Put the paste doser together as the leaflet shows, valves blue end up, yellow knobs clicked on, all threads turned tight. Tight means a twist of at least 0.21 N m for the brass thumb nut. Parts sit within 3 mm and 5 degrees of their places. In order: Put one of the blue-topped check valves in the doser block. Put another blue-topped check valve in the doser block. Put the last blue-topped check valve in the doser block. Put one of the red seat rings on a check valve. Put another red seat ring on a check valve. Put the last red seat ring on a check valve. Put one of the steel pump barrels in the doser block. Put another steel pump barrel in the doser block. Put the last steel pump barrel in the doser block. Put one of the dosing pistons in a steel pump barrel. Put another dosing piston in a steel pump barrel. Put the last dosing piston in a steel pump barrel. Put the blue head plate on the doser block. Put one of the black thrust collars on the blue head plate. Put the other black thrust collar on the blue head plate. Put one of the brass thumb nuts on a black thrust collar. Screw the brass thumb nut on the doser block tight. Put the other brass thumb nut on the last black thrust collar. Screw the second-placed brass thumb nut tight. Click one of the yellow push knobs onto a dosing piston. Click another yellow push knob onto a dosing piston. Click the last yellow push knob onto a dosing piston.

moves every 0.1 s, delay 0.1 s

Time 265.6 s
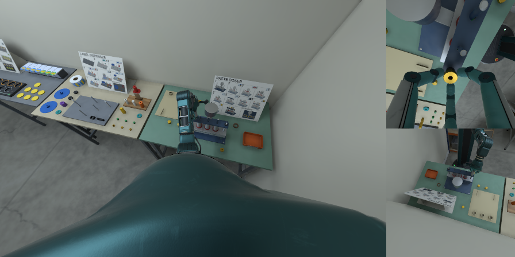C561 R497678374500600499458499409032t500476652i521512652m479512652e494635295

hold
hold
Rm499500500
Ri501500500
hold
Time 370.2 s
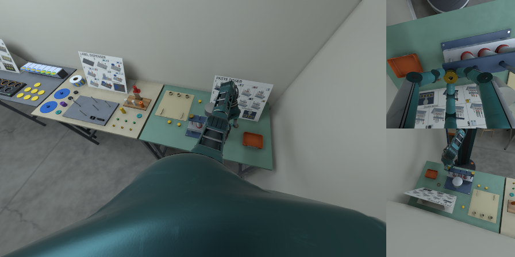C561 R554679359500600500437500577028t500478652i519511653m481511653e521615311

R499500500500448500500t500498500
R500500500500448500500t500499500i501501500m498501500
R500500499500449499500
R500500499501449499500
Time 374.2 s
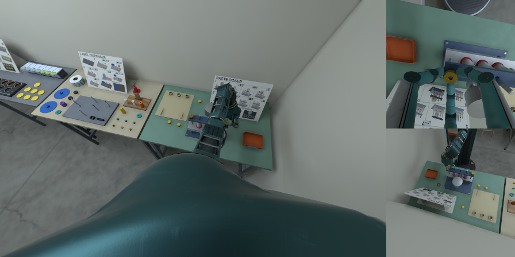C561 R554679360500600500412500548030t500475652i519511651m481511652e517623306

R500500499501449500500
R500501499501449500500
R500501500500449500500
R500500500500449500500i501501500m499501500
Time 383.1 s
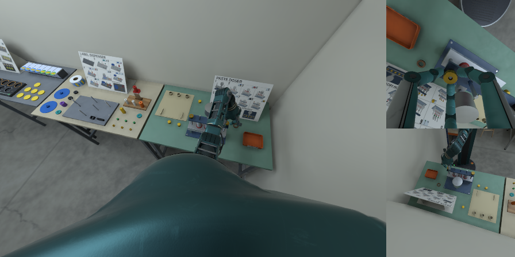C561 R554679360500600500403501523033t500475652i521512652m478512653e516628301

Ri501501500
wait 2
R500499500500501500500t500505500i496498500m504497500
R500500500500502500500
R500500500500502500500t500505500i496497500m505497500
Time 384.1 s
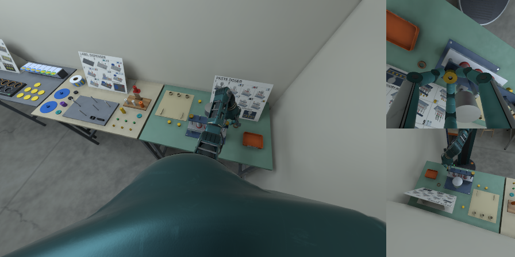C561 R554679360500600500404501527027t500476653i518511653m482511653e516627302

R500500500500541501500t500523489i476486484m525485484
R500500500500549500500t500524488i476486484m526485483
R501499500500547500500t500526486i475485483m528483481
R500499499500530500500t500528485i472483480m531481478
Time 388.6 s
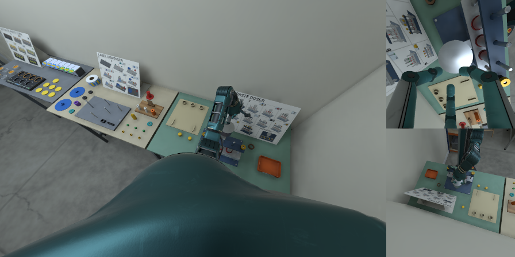C561 R553669360500600499404500471039t500472652i524514652m476514652e514632298

R501499496 B518500510
hold
hold
hold
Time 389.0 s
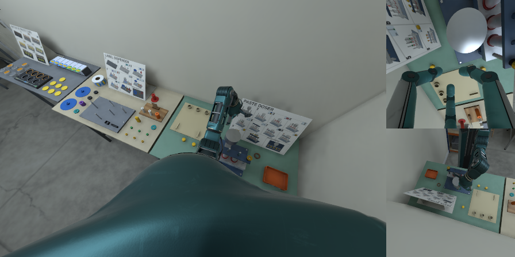C561 R553669359500600499404500471039t500472652i524514652m476514652e515632294

hold
hold
hold
hold
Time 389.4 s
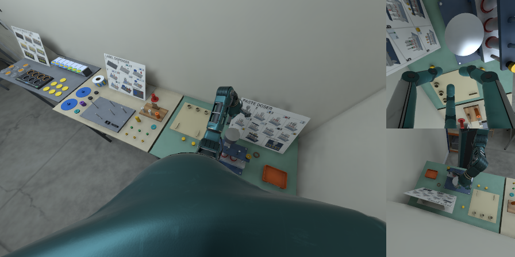C561 R553668360500600500404500471039t500472652i524514652m476514652e515632297

hold
hold
R491503497500501500500t500501500i499499500m501500500
R479508496500502500500t500504498i494497498m505497498
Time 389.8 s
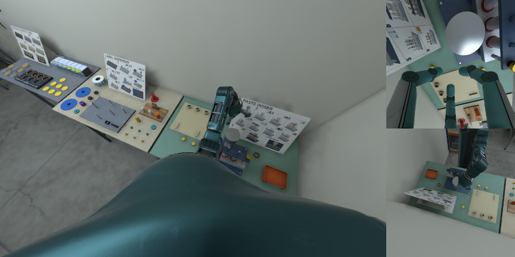C561 R553669360500600500404500471039t500472652i524514652m476514652e515632297

R467514496500503500500t500501500i499499500m501499500
R458517495500505500500t500504499i495497498m505497498
R455518494500506500500t500499501i500500501m499500501
R455519493500506500500i502501501m498501501
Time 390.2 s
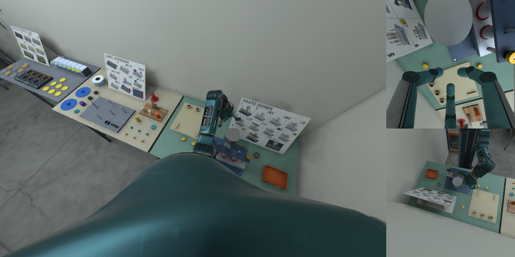C561 R540674358500600500403500476033t500475652i521512651m479512651e508636292

R456520493500507500500
R456521492500507501500m498501501
R457522490500507501500
R459524488500507500500
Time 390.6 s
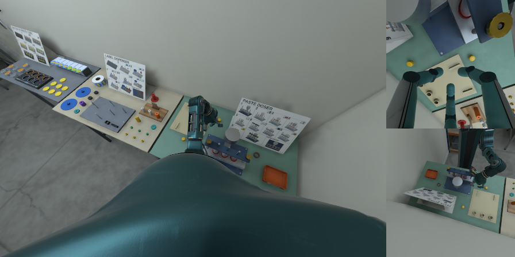C561 R522682356501600501401501485035t500474652i522513652m478513652e499639288

R463527485500506500500
R469532482499506501500
R478537483499504501500
R487542484500503501500
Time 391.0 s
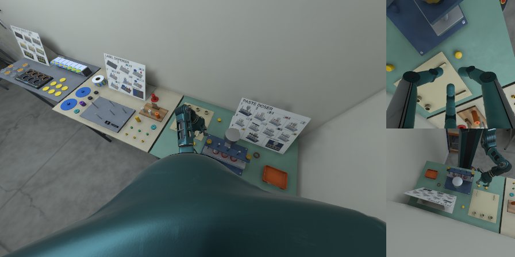C561 R504695349501600500400501496036t500474652i523513652m477513652e493642283

R495542489
R499538493
R500528497
R500519499
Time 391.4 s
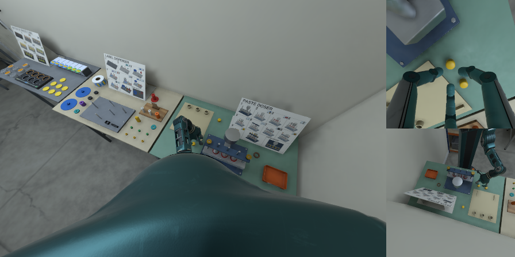C561 R500713344500600500400500499036t500474652i523513652m477513652e492643280

R500510500
hold
hold
hold
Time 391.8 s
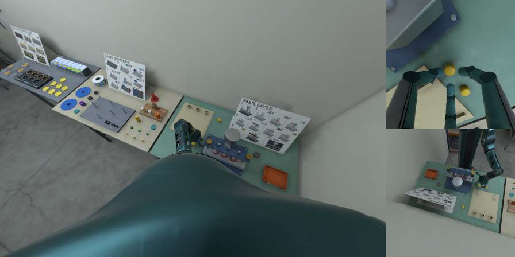C561 R500719344500600500400500499036t500474652i523513652m477513652e492643280

hold
R502509499
R503517499499500499500
R502518500
R500514501
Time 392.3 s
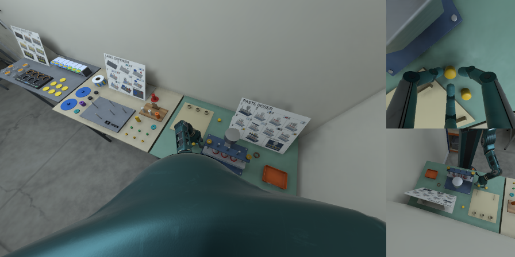C561 R501721343500600500400500499036t500474652i523513652m477513652e492642282

R500507500
R500502500
hold
hold
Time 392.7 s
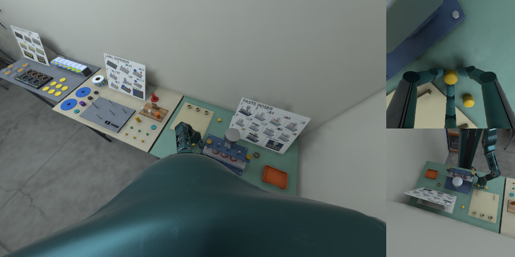C561 R501726343501600499400501499036t500474652i523513652m477513652e492641284

hold
Rt500504500i496498500m504498500
hold
Rt500504500i496498500m504497500
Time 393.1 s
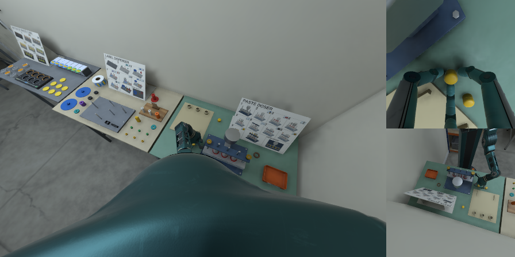C561 R501726343501600499400501499032t500476652i521512652m479512653e492641284

Rt500504500i496498500m504497500
Rt500504500i496498500m504497500
Rt500504500i498499500m501500500
Rt500505498i493496497m508496496
Rt500514492i481489488m520488488
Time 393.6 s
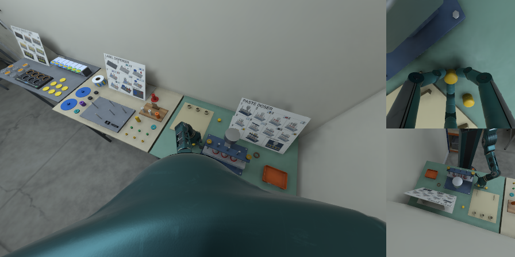C561 R501726344501600500400501499025t500480653i518511653m482511653e492641284

Rt500523487i470483479m530483479
Rt500524486i469482477m531482477
R500496500
R500490500m530483478
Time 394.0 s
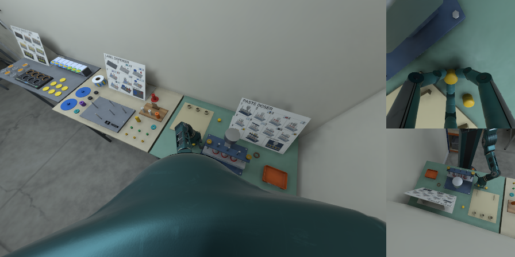C561 R501726343501600499400501499021t500482651i517510652m484509652e492641284

R500482500501501501500
R500472500501503501500
R502463502500505500500
R504456505499506500500
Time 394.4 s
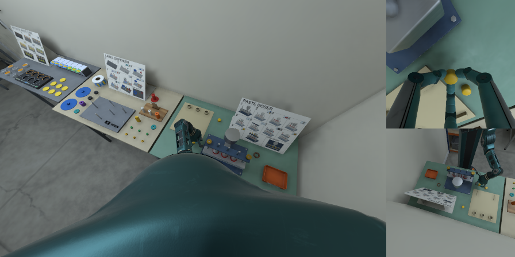C561 R501716344500600501400500502021t500482651i517510651m484509652e492643280

R508453508499505500500
R514453509500503500500
R520455506
R526458503
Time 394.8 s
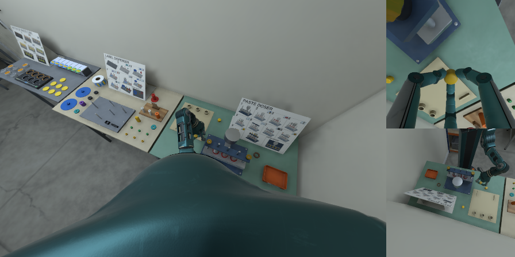C561 R505698346500600501400500508021t500482651i517510651m484509652e494642281

R531461499499498500500
R535465495499497500500
R537469489500496499500
R538472484500495499500
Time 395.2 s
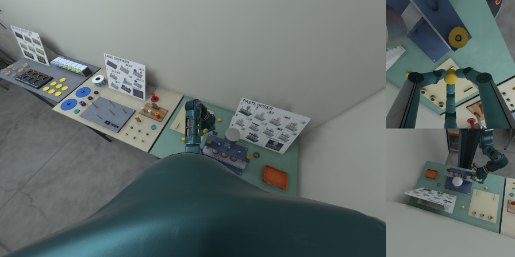C561 R518681346499600500400499506021t500482651i517510651m484509652e498642283

R538476480499495500500
R538479476499495500500
R536481471500495499500
R534484468500496499500
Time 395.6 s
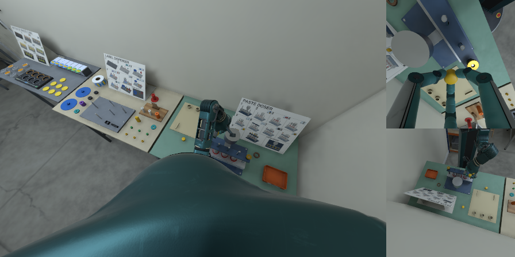C561 R536668335500600500400500497021t500482651i517510651m484509652e505643280

R530488466500496500500
R524493465500496500500
R517497470
R510500478499498499500
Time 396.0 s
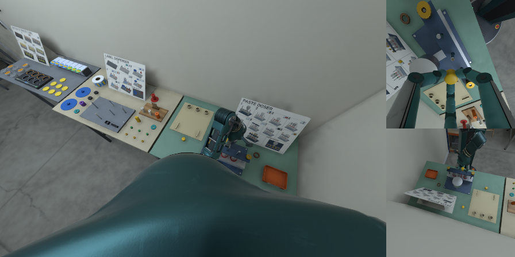C561 R548664320500600501400500491021t500482651i517510651m484509652e508646272

R505501487
R501501495
hold
hold
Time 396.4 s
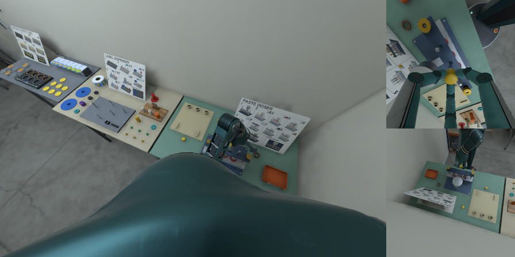C561 R550664315500600500401500490021t500482651i517510651m484509652e508647267

hold
R500500500
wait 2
R500504501
R501509501
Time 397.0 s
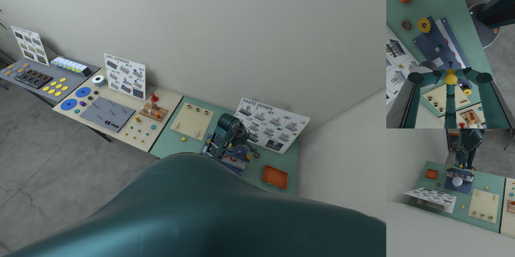C561 R550664315500600500401500490021t500482651i517510651m484509652e508647267

R500511500
R500511500
R500509500
R500506500
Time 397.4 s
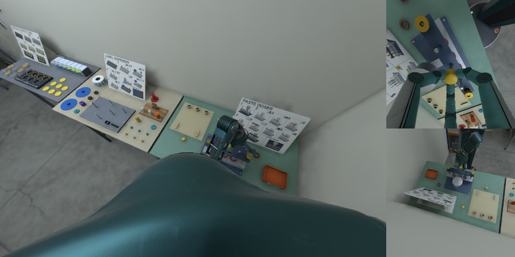C561 R551668315500600500401500490021t500482651i517510651m484509652e507647265

R500505500501500500500
R500504500
hold
hold
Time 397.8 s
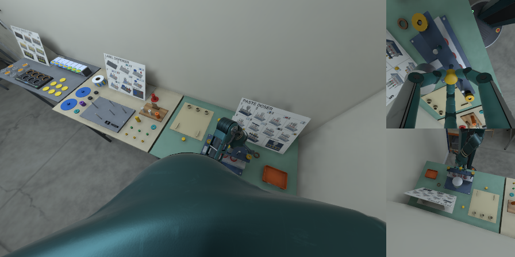C561 R551671316500600500401500490021t500482651i517510651m484509652e506648264

hold
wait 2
R500504500
R500508500
R500509500
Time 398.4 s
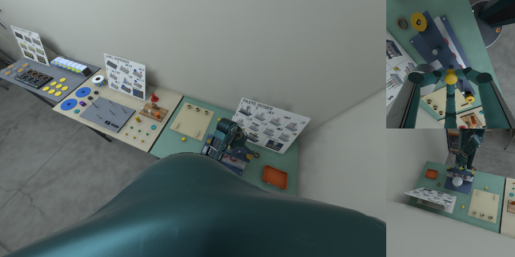C561 R551672316500600500401500490021t500482651i517510651m484509652e506648263

R500509500m530484479
R499512500
R499514500
R499514500
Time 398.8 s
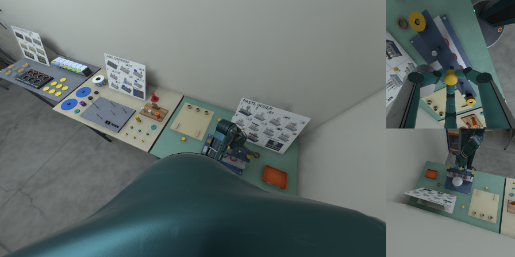C560 R551674316501600502401501490021t500482651i516510651m484509651e506648263

hold
hold
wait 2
R499509500t500512494i484491491m516491491
R499506500t500501500i499500500m501500500
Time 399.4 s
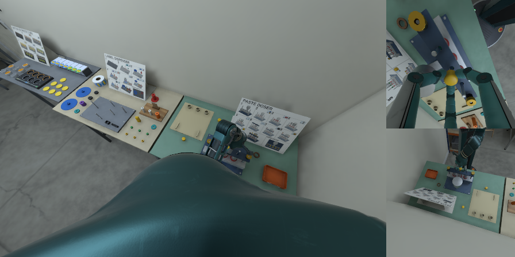C560 R551674316501600502401502490021t500482651i516509651m484509651e506648263

R500504500t500499500i501500500m499500500
R500501500t500499500
R500494500t500498500i501500500m499500500
R499485500t500498500i501501500m499501500
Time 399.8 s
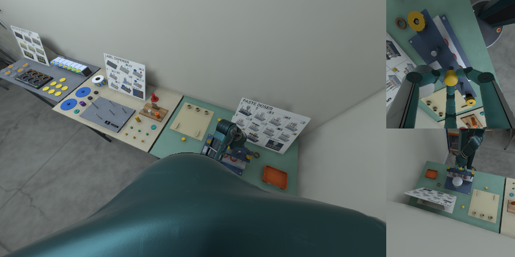C561 R551674315500600500401500490025t500479651i518511651m482510651e505648262

R498475502500498500500t500498500i502501500m498501500
R496471507500496500500
R488481522500494500500t500498500i502501500m497502500
R479495536499492500500t500497501i502501501m497502501
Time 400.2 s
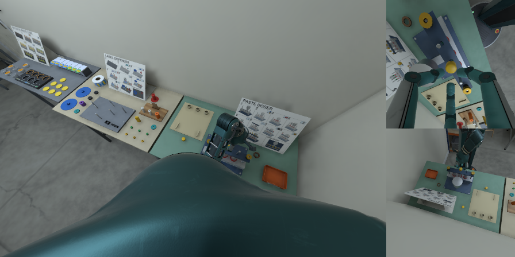C561 R549663318501600501401501486030t500477651i520512651m480512652e508647268

R472509540499493500500i502501501
R469518538500494501500t500498501i502501501
R467522534501494501500
R466523531501495500500
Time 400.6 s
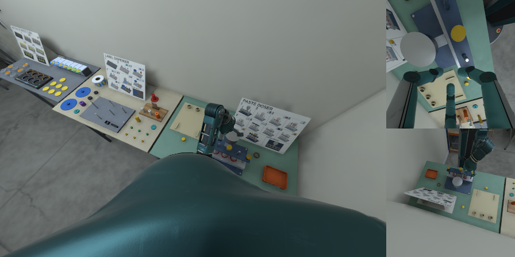C561 R537668335500600499403500475035t500474652i522513652m477513652e506645275

R465525527501495500500
R463526525501495501500
R461527522501496501500
R459527519501497500500
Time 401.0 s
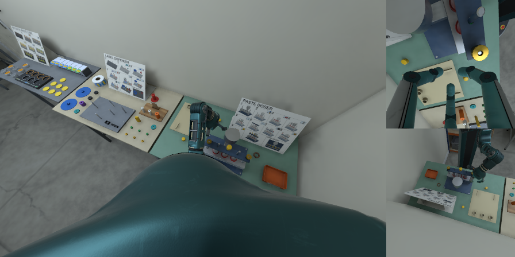C561 R523678346500600500405500469036t500474652i523513652m477513652e500644279

R458527515500497500500
R458528511500497500500
R459530507501498501500
R460531505501498501500
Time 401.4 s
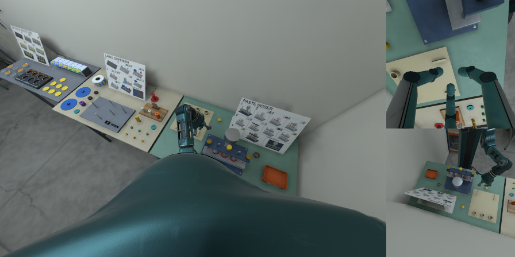C561 R505690353501600499407500464036t500474652i523513652m477513652e494642282

R462534502
R465536499500498500500
R472537498500497500500
R480535498501496501500
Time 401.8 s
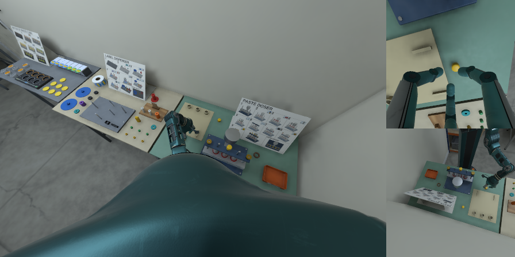C561 R488705354501600499408500462036t500474652i523513652m477513652e488641284

R489528498501496501500
R495520499
R499510499500498500500
R500503499500499500500
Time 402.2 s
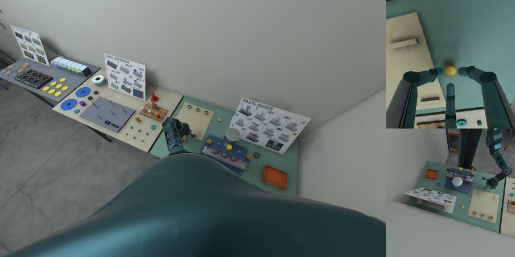C561 R482719354500600500410500457036t500474652i523513652m477513652e485639286

hold
R500500500
hold
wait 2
R500508500
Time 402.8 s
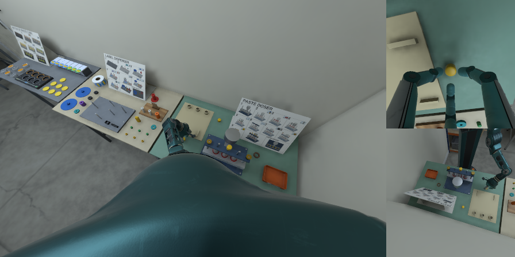C561 R482719354500600500410500456036t500474652i523513652m477513652e485639286

R501516500
R501517500
R500513500
R500508500
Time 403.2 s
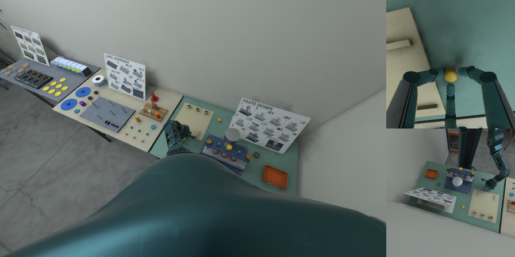C561 R482724354500600500410500456036t500474652i523513652m477513652e484637289

hold
hold
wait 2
Rt500505500i496498500m504498500
hold
